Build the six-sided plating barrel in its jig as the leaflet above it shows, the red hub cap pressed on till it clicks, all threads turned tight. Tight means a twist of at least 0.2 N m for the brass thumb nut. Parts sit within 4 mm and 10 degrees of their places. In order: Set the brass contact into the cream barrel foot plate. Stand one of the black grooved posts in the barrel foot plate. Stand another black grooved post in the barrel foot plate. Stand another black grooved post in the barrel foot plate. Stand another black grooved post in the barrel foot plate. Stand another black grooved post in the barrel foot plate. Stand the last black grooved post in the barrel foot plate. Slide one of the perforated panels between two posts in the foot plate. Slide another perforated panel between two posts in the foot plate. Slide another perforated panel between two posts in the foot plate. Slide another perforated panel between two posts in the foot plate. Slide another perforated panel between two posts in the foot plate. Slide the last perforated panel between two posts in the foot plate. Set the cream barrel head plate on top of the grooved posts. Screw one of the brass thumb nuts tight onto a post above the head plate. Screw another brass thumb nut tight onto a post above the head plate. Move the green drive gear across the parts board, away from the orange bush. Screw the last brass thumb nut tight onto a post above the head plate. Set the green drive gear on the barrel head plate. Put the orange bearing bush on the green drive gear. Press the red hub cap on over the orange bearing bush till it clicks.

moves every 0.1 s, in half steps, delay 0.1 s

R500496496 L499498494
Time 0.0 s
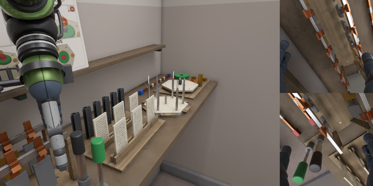C521 R460552327500600500455500589126t500425646i512574647m488574647e489465270 L419541301500600500545500411126t500575645i512426647m488426647e416457234

R500492496e496486507 L500492496e499486506
R500478496e496474507 L500478496e499474506
R500464496e496458507 L500464496e499460506
R500458496e496452507 L499458494e499452506
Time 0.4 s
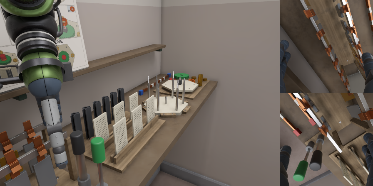C521 R460550327500600500455500589126t500425646i512574647m488574647e489465269 L419539301500600500545500411126t500575645i512426647m488426647e416456234

R500468496e496458507 L500466493e499458506
R500482496
hold
hold
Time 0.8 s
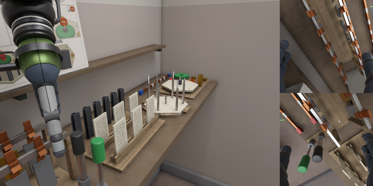C521 R460545326500600500455500589126t500425646i512574647m488574647e488459270 L419535300500600500545500411126t500575645i512426647m488426647e416450234

R500490507507508497500t500503500i500497500m500497500 L495510485512496500500t500497500i500504500m500504500
R498482518513518494500t500511500i500489500m500489500 L490518470522492499500t500488500i500512500m500512500
R499478525520524491500t500512500i500488500m500488500 L486528454529488499500t500488500i500512500m500512500
R498472527522530490500t500511499i500489499m500489499 L484518446532488501500t500489500i500511500m500511500
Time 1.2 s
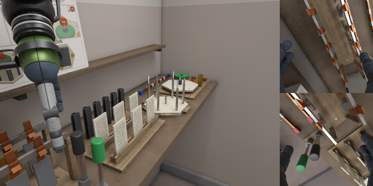C521 R460544330503600505462496592112t500434646i512564647m488564647e489460269 L418537298500600509549508413112t500565646i512436647m488436647e416463222

R499466532529540487500t500510499i500490499m500490499 L488502429535488501500t500489500i500511500m500511500
R500458538535552486500t500511500i500489500m500489500 L490486414535488501500t500489500i500511500m500511500
R501454540539560487500t500512500i500488500m500488500 L493472401535486501500t500489500i500511500m500511500
R504446535543576487500t500513500i500487500m500487500 L495454386537486502500t500489500i500511500m500511500
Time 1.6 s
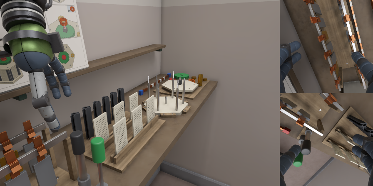C521 R460537337515596522488480597086t500447646i512551647m488551647e489462266 L416536285498596530555526421086t500553646i512449647m488449647e417479196

R507442526549592490500t500512500i500488500m500488500 L498438379535486501500t500489500i500511500m500511500
R508446503548606495500t500512500i500488500m500488500 L501436392529490499500t500489500i500511500m500511500
R509454478547612501500t500512500i500488500m500488500 L501446418522492499500t500489500i500512500m500512500
R507472450540616511500t500512500i500488500m500488500 L502466454t500489500i500512500m500512500
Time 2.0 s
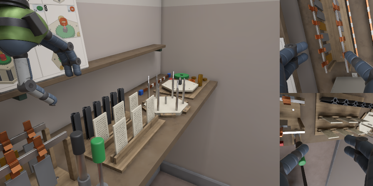C521 R461529340533588533534456583061t500460646i512539647m488539647e490466262 L416527268495589545560539430064t500541646i512460647m488460647e419485173

R508488427535616519500t500504500i500497500m500497500 Lt500488500i500512500m500512500
R505508402527616529500t500514497i500489498m500489498 L500496496t500488500i500513500m500513500
R503520382520612536500t500503500i500498500m500498500 Lt500495499i500504499m500504499
R504526366514604542500t500513497i500489498m500489498 Lt500486495i500511497m500511497
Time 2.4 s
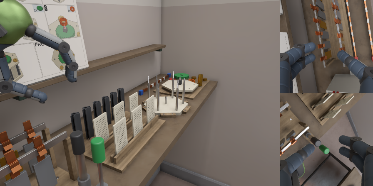C521 R462527327543587523581451532038t500473644i512528646m488528646e496475248 L416524265495588548561541432036t500527646i512474647m488474647e419486166

R504526357510594544500t500497501i500501501m500501501 L502498497t500496499i500503499m500503499
R506522358506582544500 Lt500486496i500511497m500511497
R507518368501570543500 Lt500502502i500499501m500499501
R507512394501552536500 Lt500494498i500505499m500505499
